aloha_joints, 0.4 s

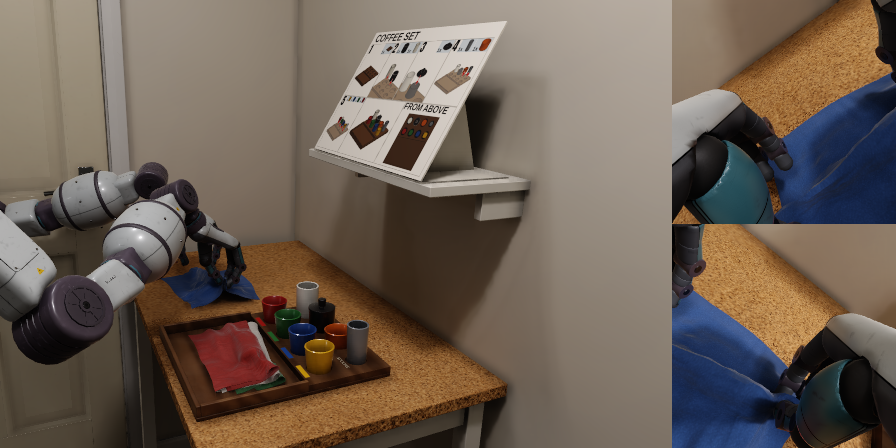R joints 47 18 -47 99 10 -83 47, 704 8 55, -1 0 -100, 100 2 -1, 0, tips 24 63 147, 30 82 154, 6 79 154. L joints 36 26 -24 101 22 -75 19, 722 191 58, -1 0 -100, -99 15 1, 54, tips 20 -20 152, 31 -95 155, 5 -95 155. Torso joints 537. Base. Camera 190 -1264 570, 55 80 -26, 83 -56 4
[0.633, 0.459, -0.416, 1.761, 0.392, -1.307, 0.328, 0.46, 0.020, -0.020, 0.152, 0.031, -0.095, 0.155, 0.005, -0.095, 0.155, 0.819, 0.316, -0.828, 1.724, 0.179, -1.442, 0.828, 0.00, 0.024, 0.063, 0.147, 0.030, 0.082, 0.154, 0.006, 0.079, 0.154, 0.537, 0.000, 0.000, 0.000]

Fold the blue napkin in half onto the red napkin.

[0.631, 0.456, -0.418, 1.753, 0.389, -1.298, 0.327, 0.44, 0.021, -0.021, 0.153, 0.030, -0.094, 0.154, 0.005, -0.095, 0.155, 0.818, 0.316, -0.828, 1.724, 0.179, -1.442, 0.828, 0.00, 0.024, 0.074, 0.142, 0.030, 0.066, 0.149, 0.006, 0.072, 0.151, 0.537, 0.000, 0.000, 0.000]
